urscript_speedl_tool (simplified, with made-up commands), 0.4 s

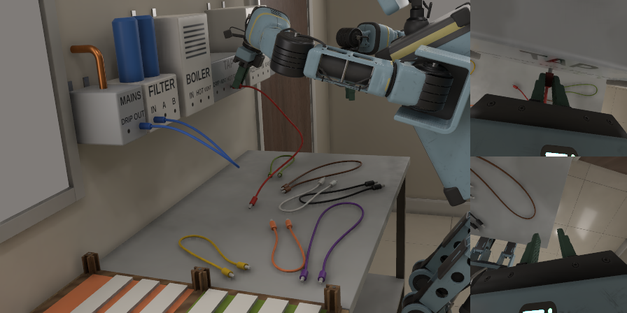R 389 383 2001, 0 100 -1, -5 1 100, 35. L -11 266 1732, -41 89 19, 41 0 91, 15. Base. Camera 613, -2 28 96, 100 7 0

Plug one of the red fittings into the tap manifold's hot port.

right: speedl(in_tool([0.000, 0.000, 0.000, 0.00, 0.00, 0.00]), a=5)
right: rq_move(175)
left: speedl(in_tool([0.027, -0.001, 0.016, 0.00, 0.00, 0.00]), a=5)
left: rq_move(255)
set_base([-0.001, 0.000, 0.001])
